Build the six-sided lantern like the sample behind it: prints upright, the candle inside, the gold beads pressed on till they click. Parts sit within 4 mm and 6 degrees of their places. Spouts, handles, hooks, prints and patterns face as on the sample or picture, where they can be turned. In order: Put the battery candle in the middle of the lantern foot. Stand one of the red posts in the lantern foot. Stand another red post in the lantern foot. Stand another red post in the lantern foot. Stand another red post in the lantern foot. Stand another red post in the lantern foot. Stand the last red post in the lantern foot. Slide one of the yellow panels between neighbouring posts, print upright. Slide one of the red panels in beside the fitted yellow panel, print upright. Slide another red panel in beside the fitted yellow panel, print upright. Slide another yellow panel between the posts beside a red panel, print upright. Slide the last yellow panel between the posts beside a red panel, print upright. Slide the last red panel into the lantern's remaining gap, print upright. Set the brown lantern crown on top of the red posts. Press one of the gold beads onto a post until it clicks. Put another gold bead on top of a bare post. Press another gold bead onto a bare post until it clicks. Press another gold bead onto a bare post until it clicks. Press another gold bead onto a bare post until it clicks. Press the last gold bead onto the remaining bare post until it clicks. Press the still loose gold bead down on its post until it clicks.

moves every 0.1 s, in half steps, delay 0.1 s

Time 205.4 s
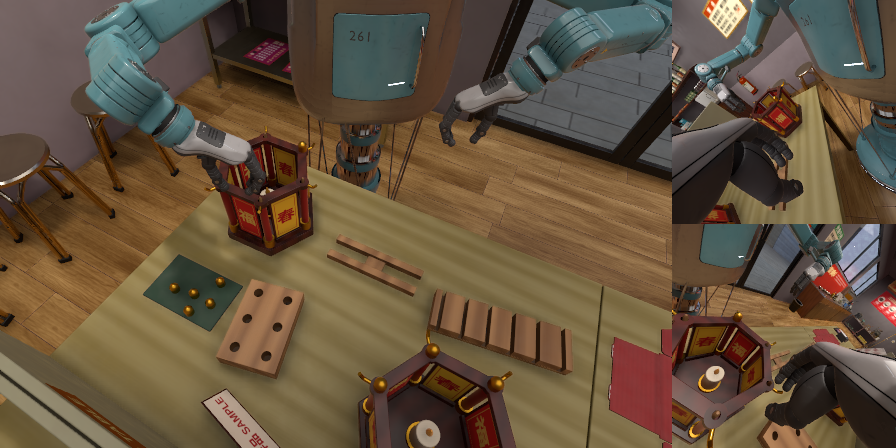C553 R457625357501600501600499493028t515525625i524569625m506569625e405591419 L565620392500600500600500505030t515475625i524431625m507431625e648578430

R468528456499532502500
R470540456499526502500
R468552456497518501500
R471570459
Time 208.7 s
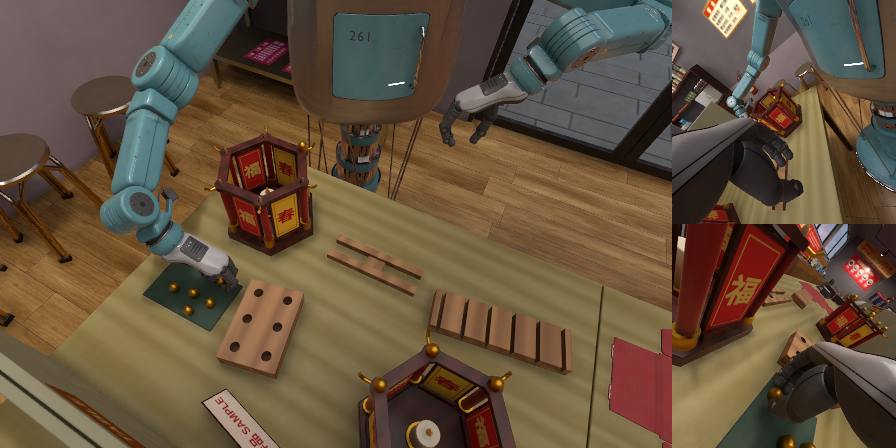C553 R445671339500600499595500469013t515534625i524563625m506561626e420607412 L565620392500600500600500505030t515475625i524431625m507431625e648578430

Rt500502499i500499500m500499500
Rt500506498i499499499m500498499
Rt501508497i499498499m500497498
hold
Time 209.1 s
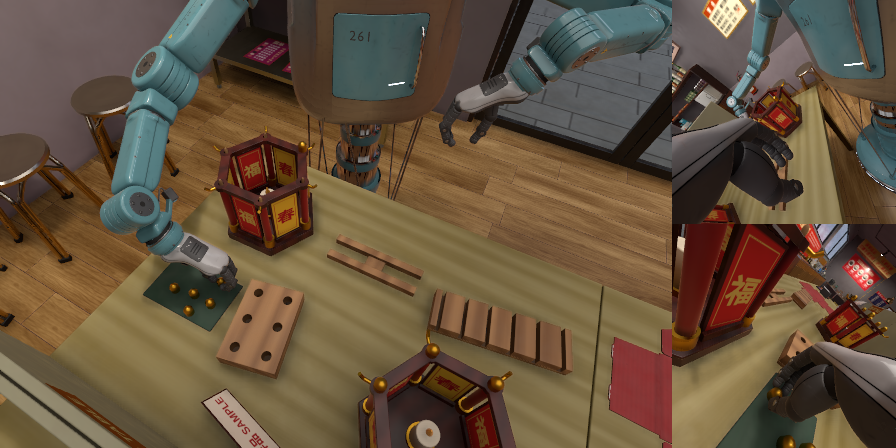C553 R445671339500600499595500469011t515535624i524562625m506560626e420607412 L565620392500600500600500505030t515475625i524431625m507431625e648578430

R500492500i500496499
R500474500e487484502
R500444500e475474504
R500416500e468468508
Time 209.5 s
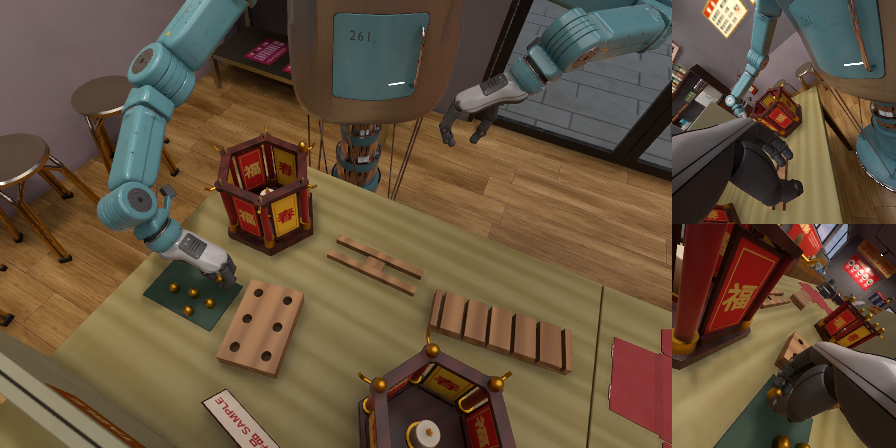C553 R445665339500600499595500469011t515535624i524562625m506560625e417604413 L565620392500600500600500505030t515475625i524431625m507431625e648578430

R503398505e463464511
R504392514
R508394528
R511402542
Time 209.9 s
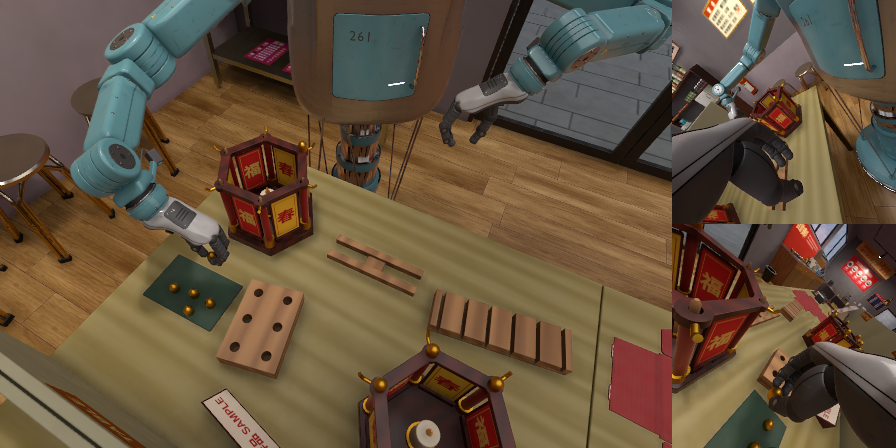C553 R446643343499600499595500469011t515535624i524562625m506560625e409596417 L565620392500600500600500505030t515475625i524431625m507431625e648578430

R515418551503494499500
R517440552503480499500
R518456554501468498500
R520464561501464498500
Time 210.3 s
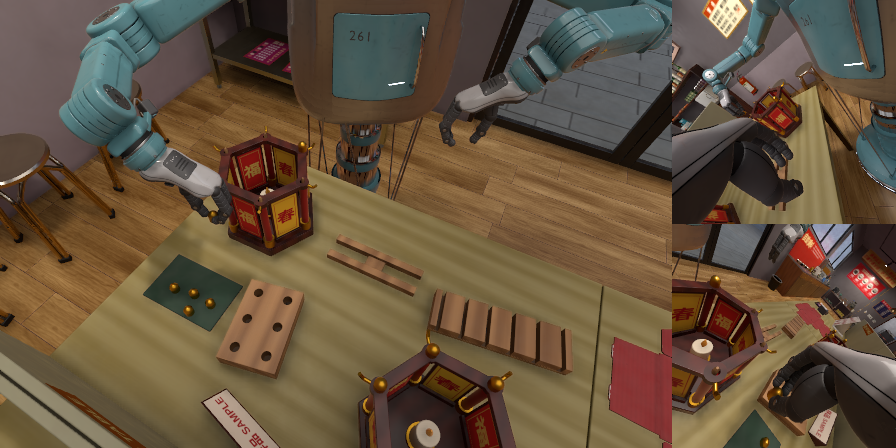C553 R449629354500600499598500481011t515535624i524562625m506560625e403591422 L565620392500600500600500505030t515475625i524431625m507431625e648578430

R520470572501464498500
R523476583501462498500
R526480593502462501500
R531480599502462501500e477474532
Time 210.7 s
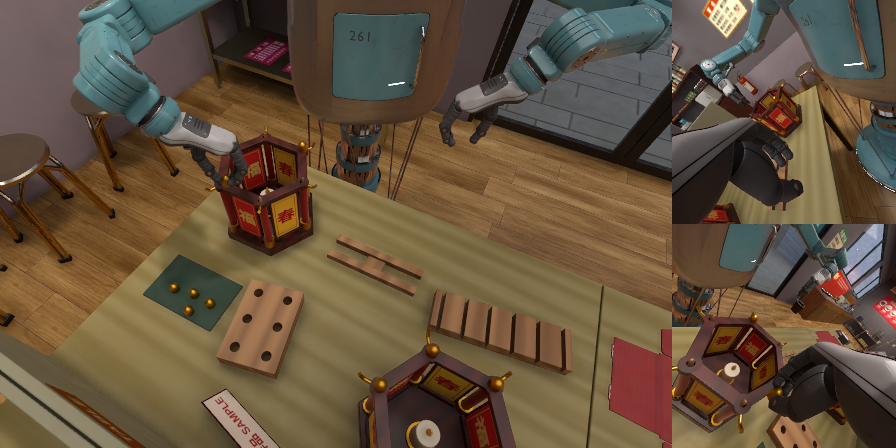C553 R454623371500600499600500508011t515535624i524562625m506560625e399588428 L565620392500600500600500505030t515475625i524431625m507431625e648578430

R532480601503462499500
R530482600501462498500
R529484598501462498500
R527484591503464499500
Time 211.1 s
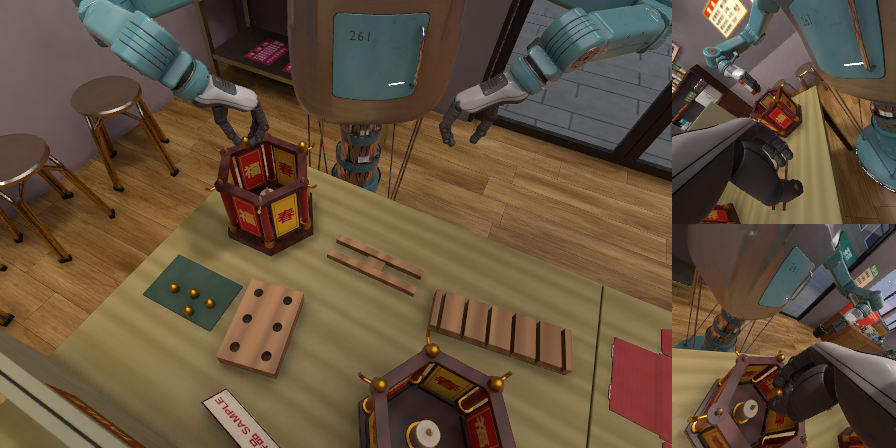C553 R460619393500600499593500536011t515535624i524562625m506560625e394582434 L565620392500600500600500505030t515475625i524431625m507431625e648578430

R524492575503470499500
R518506559501476498500
R512520540501484498500
R507532523
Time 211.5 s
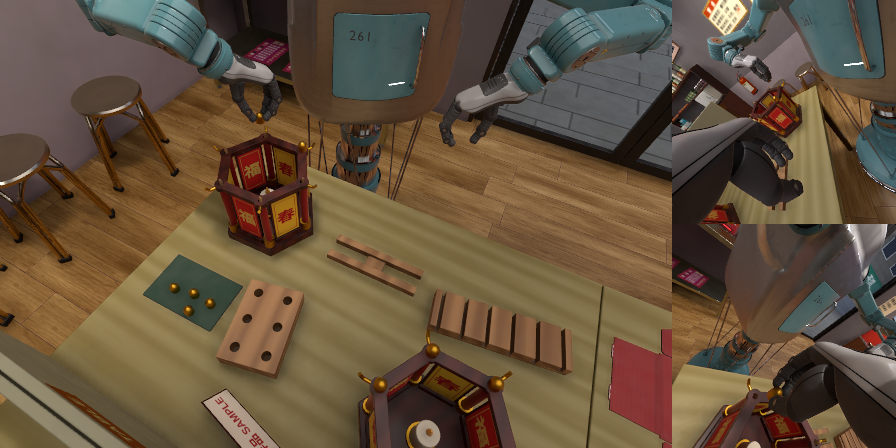C553 R464620406501600499585500552011t515535624i524562625m506560625e393581437 L565620392500600500600500505030t515475625i524431625m507431625e648578430

R503530509
R501516503
hold
hold
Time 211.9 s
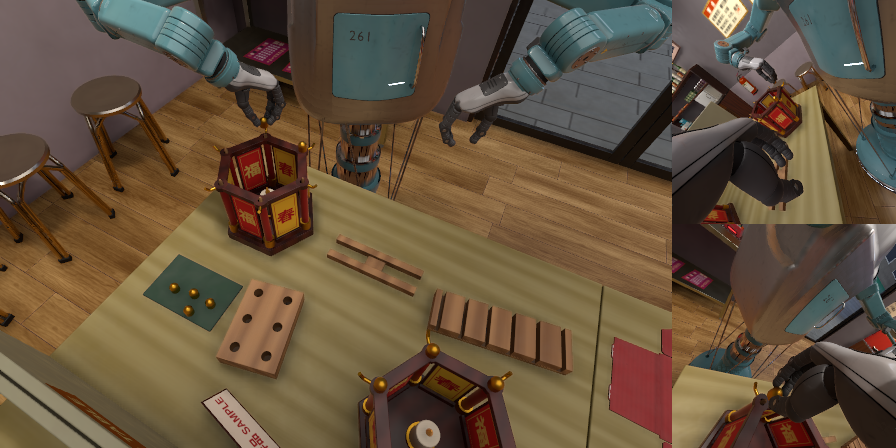C553 R465624408501600500585499553011t515535624i524562625m506560625e393581438 L565620392500600500600500505030t515475625i524431625m507431625e648578430

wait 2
R501508498
R501516496
R501520498
R499518497
R498518499
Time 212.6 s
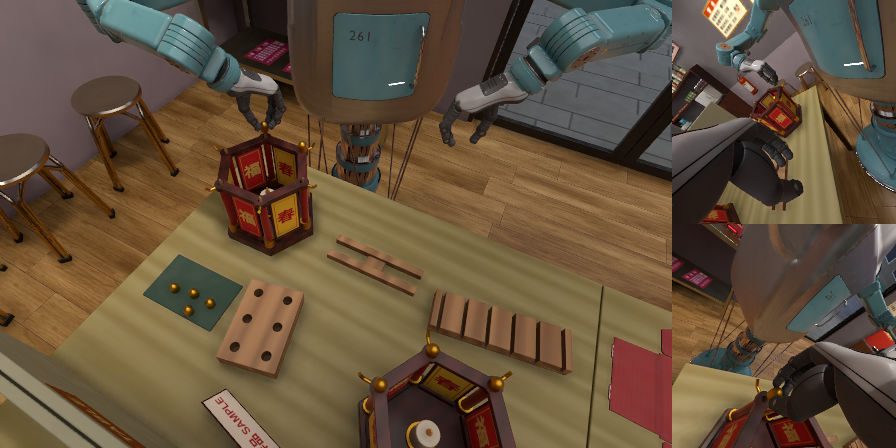C553 R465627407501600500585499553011t515535624i524562625m506560625e393583438 L565620392500600500600500505030t515475625i524431625m507431625e648578430

R500518500
hold
hold
R500500500
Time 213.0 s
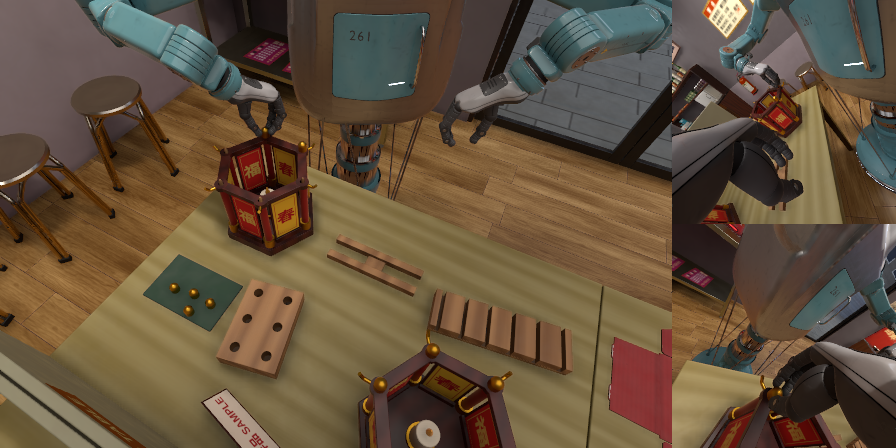C553 R465630407501600500585499553011t515535624i524562625m506560625e393583438 L565620392500600500600500505030t515475625i524431625m507431625e648578430

Rt500506499i499495499
Rt500508498m500495498
R500502500t501514496i498492498m500493497
R500504500t502518494i498491497m500491496
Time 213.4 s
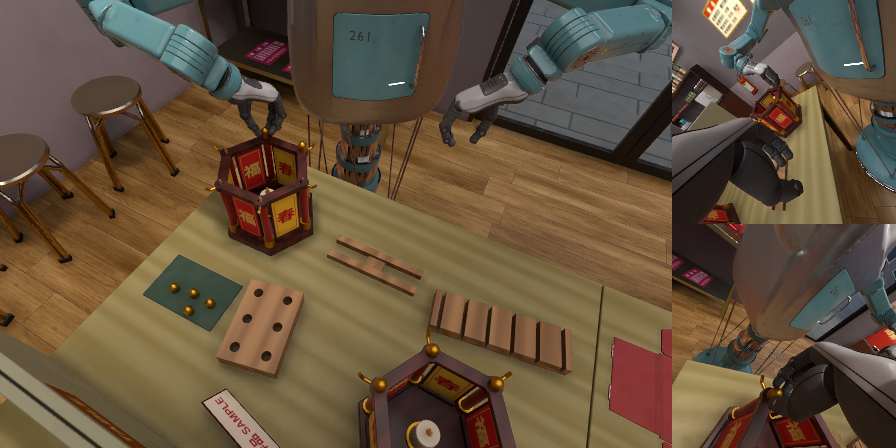C553 R465630407501600500585499553010t515535625i524561625m506560625e393583438 L565620392500600500600500505030t515475625i524431625m507431625e648578430

R500510500
R498516499i498490496
R498522499t502518494
R496528499i498491497m499492497
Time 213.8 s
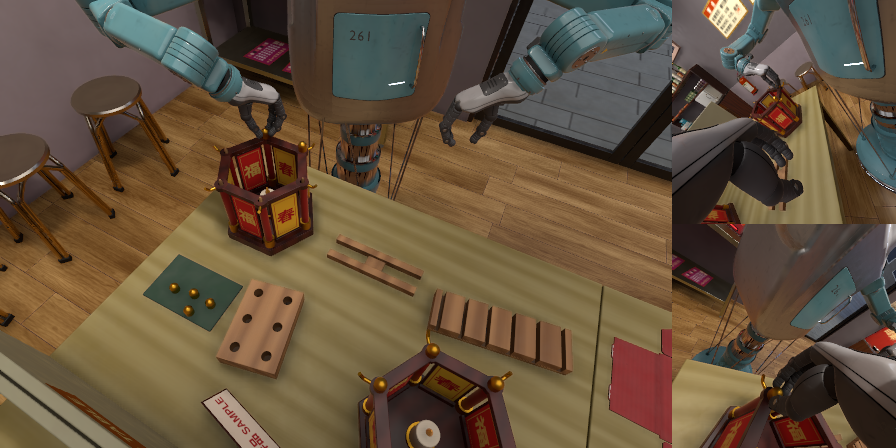C553 R465631407501600499585499552009t515536624i524560625m507559624e393584438 L565620392500600500600500505030t515475625i524431625m507431625e648578430

R496526499501500503500t502519493i499492498
hold
hold
hold
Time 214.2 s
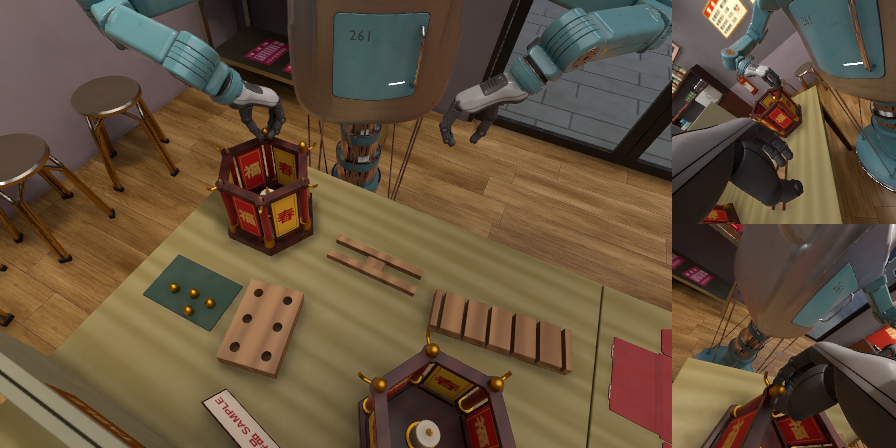C553 R465632407501600500585500552006t514538624i525562625m506556624e393584438 L565620392500600500600500505030t515475625i524431625m507431625e648578430

R498518499t503520492i497489497m500493497
R498520499t503521491i497488496
R498524499
R498528499
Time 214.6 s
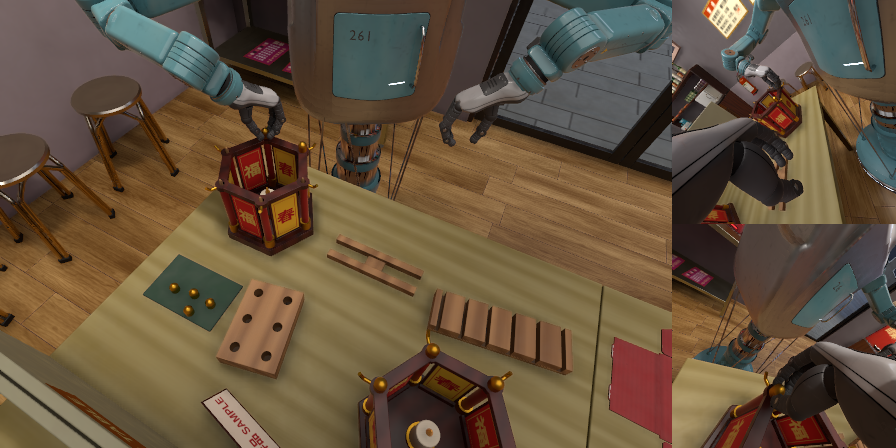C553 R465633407501600500585500552005t514538624i524562625m506556624e393584438 L565620392500600500600500505030t515475625i524431625m507431625e648578430

hold
hold
hold
hold
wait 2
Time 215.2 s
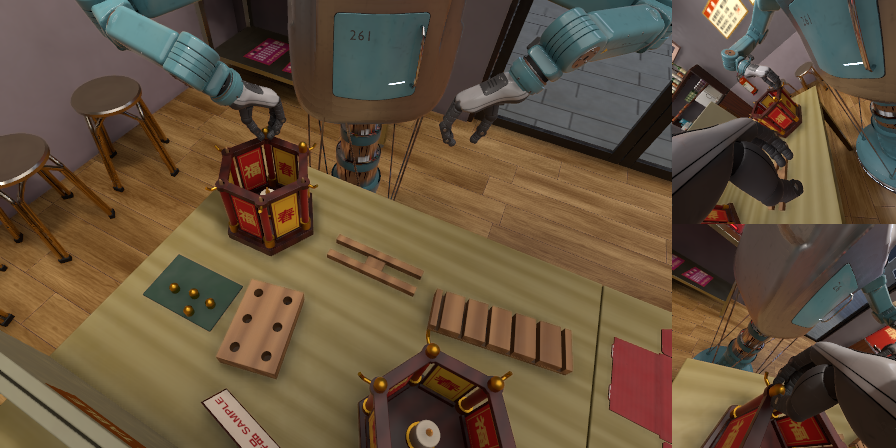C553 R465633407501600500585499552005t514538623i524562625m506555624e394584438 L565620392500600500600500505030t515475625i524431625m507431625e648578430

hold
R498516499t503517494i498490498m499495498
R500506500t501507498i499496499m500498499
R500504500t500499500i500501500m500501500
R500502500t500499500
